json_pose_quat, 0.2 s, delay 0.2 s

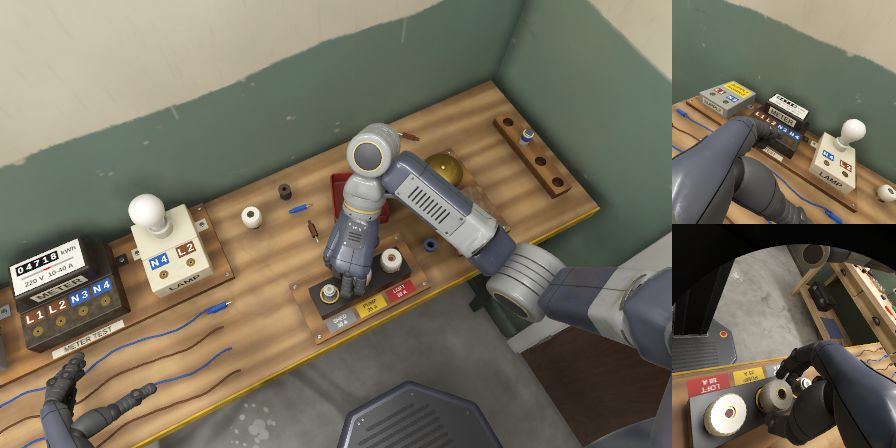R 403 0 86, 1 0 -100, -72 70 -1, 40, tips 15 19 124, 24 74 125, 6 75 125, -10 40 66, -22 40 59. L 401 402 171, 56 -60 -57, -73 -69 0, 96, tips 15 12 123, 21 -106 124, 4 -106 125, -13 -107 122, -28 -104 102. Base. Camera 169 142 854, 39 -17 -90, -45 -89 -2
{"right": {"position": [0.403, 0.000, 0.086], "rotation": [0.002, -0.389, 0.921, -0.003], "gripper": 0.040, "thumb": [0.015, 0.019, 0.124], "index": [0.024, 0.074, 0.125], "middle": [0.006, 0.075, 0.125], "ring": [-0.010, 0.040, 0.066], "little": [-0.022, 0.040, 0.059]}, "left": {"position": [0.401, 0.402, 0.171], "rotation": [0.184, 0.815, -0.350, 0.423], "gripper": 0.096, "thumb": [0.015, 0.012, 0.123], "index": [0.021, -0.106, 0.124], "middle": [0.004, -0.106, 0.125], "ring": [-0.013, -0.107, 0.122], "little": [-0.028, -0.104, 0.102]}, "base": [0.000, 0.000, 0.000]}

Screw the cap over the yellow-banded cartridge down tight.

{"right": {"position": [0.403, -0.002, 0.085], "rotation": [0.000, -0.682, 0.731, 0.001], "gripper": 0.041}, "left": {"position": [0.401, 0.401, 0.171], "rotation": [0.184, 0.816, -0.350, 0.423]}}
